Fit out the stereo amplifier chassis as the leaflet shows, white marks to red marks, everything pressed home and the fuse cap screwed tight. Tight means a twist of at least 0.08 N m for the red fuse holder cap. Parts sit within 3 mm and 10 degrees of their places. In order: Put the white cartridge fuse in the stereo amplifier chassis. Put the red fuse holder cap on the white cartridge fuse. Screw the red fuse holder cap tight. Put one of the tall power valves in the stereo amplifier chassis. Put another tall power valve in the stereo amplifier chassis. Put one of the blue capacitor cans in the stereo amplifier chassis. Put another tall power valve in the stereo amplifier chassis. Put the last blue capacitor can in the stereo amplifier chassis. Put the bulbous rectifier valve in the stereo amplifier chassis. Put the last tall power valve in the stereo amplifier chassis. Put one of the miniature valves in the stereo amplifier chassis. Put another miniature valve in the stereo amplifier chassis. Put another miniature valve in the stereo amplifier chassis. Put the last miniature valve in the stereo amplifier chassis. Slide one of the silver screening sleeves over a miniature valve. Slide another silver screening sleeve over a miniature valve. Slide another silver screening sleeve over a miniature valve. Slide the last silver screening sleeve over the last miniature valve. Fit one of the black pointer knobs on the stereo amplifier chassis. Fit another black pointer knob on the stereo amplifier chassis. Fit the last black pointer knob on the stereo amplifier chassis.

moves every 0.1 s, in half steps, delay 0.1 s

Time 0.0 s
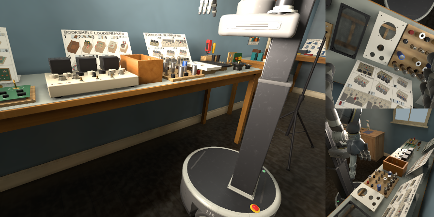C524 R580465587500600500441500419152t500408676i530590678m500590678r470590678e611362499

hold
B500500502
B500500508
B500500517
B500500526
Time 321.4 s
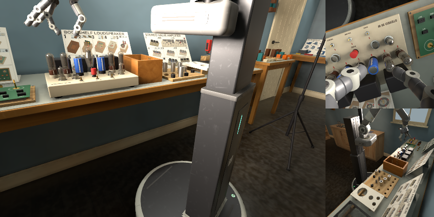C524 R402502448494600497402494482044t500465676i530624657m500533678r470625657e486375455

R578516572497564497500
R580516573497564497500
R580516573497564497500
R579516569497564497500e535490510
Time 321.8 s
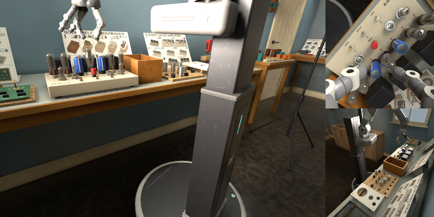C524 R419506465495600497405496531045t500465676i530624657m500533678r470625657e495370455

R580516567497564497500
R583518568497564497500
R582516566497564497500
R582516564499564496500
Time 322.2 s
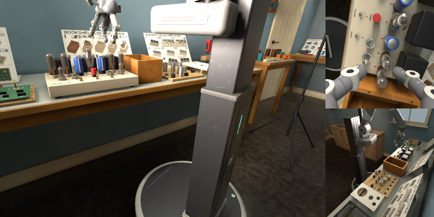C524 R437510480495600497432499573045t500465676i530624657m500533678r470625657e502368457

R582516566499564496500
R584516565499564496500
R585516563499564496500
R585516561499564496500
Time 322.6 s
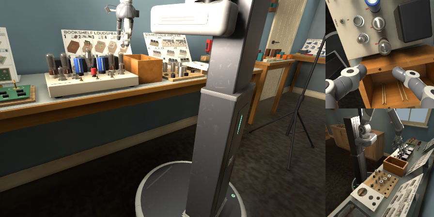C524 R455513495496600497476502597045t500465676i530624657m500533678r470625657e507367459

R587516560499564496500
R587516560499564498500
R588516558499564498500
R588516558501564496500
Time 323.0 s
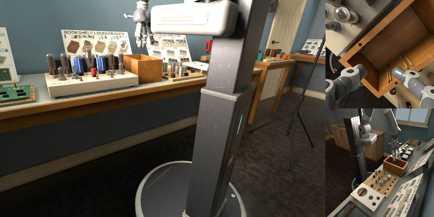C524 R474517508496600497525504597045t500465676i530624657m500533678r470625657e510368463

R588516558501564496500
R587516556501564496500
R591516555501564496500
R590518553501564497500
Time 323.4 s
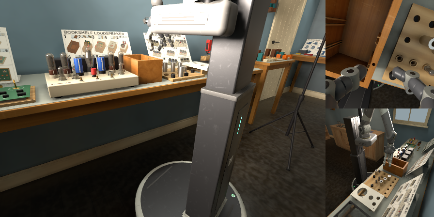C524 R493520521498600498569503573045t500465676i530624657m500533678r470625657e513370469

R590516553501564497500
R592516552501564497500e517518539
R592516550501564497500e517522541
R589520549501562497500e512526543
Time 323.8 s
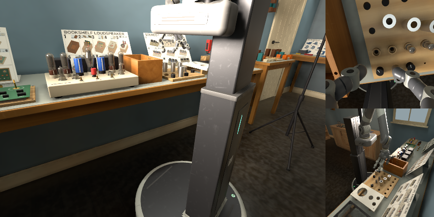C524 R513524533498600499595502531045t500465676i530624657m500533678r470624657e515374477

R577542543501552497500e509536554
R558562532501540497500e507546561
R531566517501522497500e506544553
R509554503
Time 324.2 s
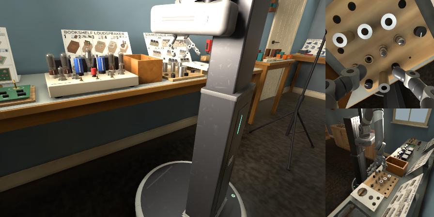C524 R530533543499600499600501490045t500465676i530624657m500533678r470625657e518382489

R499530498
hold
hold
hold
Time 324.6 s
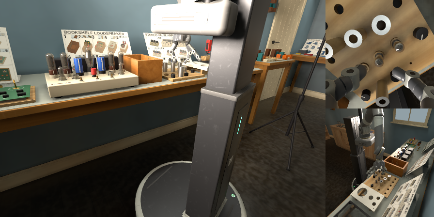C524 R531541543500600499599500488045t500465676i530624657m500533678r470625657e519387494

R497518499t500504500m500496500
R497536499t500505500m500495500
R500544500m500495500
R502544499t500501500m500499500
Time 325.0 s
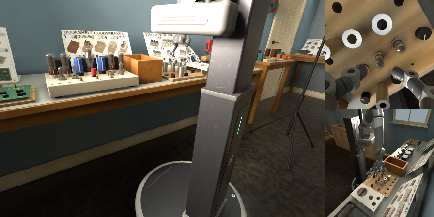C524 R531544543500600500599500488040t500467676i530624657m500530678r470624657e519389497

R501534497t500505499i500498502m500491498r500499501
R500522500t500502500i500501500m500498500r500500499
Rt500506499i500498502m500491498r500499501
R500502500t500501501i500501499m500502501r500501499
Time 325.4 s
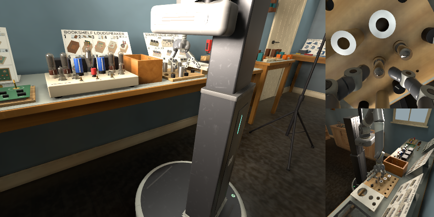C524 R531552543500600499599500488030t500471675i530624657m500524677r470624658e519394501

Rr500504496
Ri500501499r500503497
Rt500504500m500496500r500502498
Rt500506500m500495500
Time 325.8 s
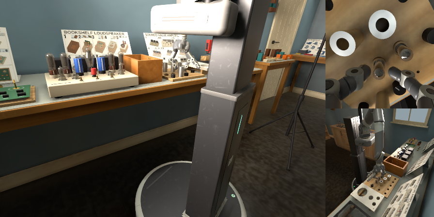C524 R531552543500600500599500488030t500472676i530624657m500525678r470622659e520394502

Rm500495500
Rt500505500m500495500
Rt500505500m500495500
Rt500502500m500499500
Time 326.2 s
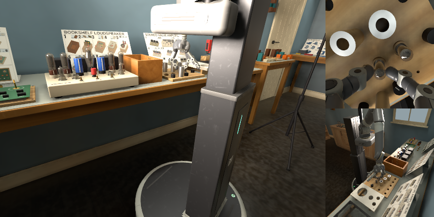C524 R531552543500600500599500488019t500478676i530625657m500520678r470622659e520394502

Rt500507497i500497502m500489496r500501499
Rt500515494i500493506m500477490r500498502
Rt500521490i500493506m500468484r500494505
Ri500492506m500470485r500492507
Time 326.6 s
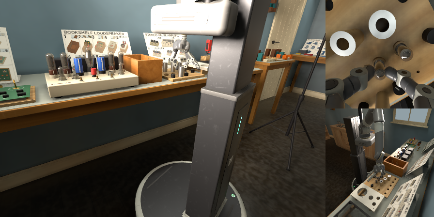C524 R531552543500600500599500488015t500480676i530621660m500518678r470620661e520394502

Rt500520491i500492506m500469485r500491507
Ri500492506r500492505
Ri500492505r500495504
Ri500492505r500497502
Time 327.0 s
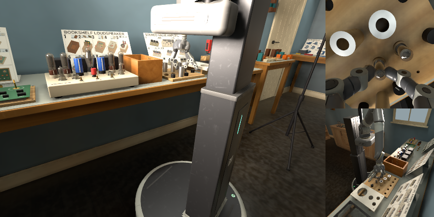C524 R531552543500600500599500488014t500481675i530612667m500518678r470610669e520394502

Ri500492505r500494503
R500496500i500492505r500496503
R500488500i500492504r500496502
R500470500i500493503r500496502
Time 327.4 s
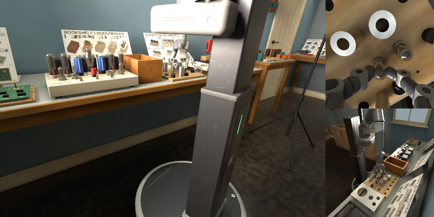C524 R531552543500600500599500488014t500481675i530602673m500518678r470606672e520394501

R500450500i500495502r500501499
R499420498i500496502
R497396499
R487386494500490500500
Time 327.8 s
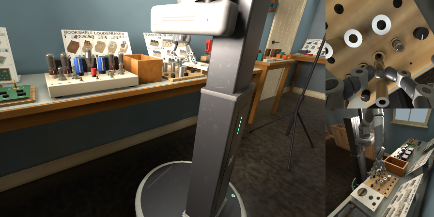C524 R531538543500600500599500488014t500481675i530595676m500518678r470601674e518387494

R472394484498476501500
R443426466497450499500
R416460449497424499500
R404480443497414499500
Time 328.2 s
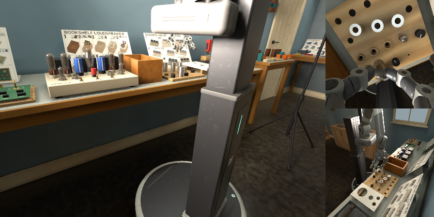C524 R522519538500600500599500516014t500481675i530594676m500518678r470602674e517373477

R403484441498412501500
R405484440498414501500
R406484442498414501500
R404486443498414501500
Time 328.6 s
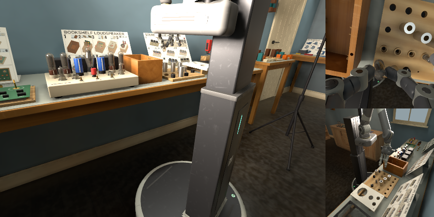C524 R501515525500600500568499574014t500481675i530594677m500518678r470602674e516368466

R404486443498416501500
R406484442498416501500
R406484442498416501500e496494482
R406486442498414501500
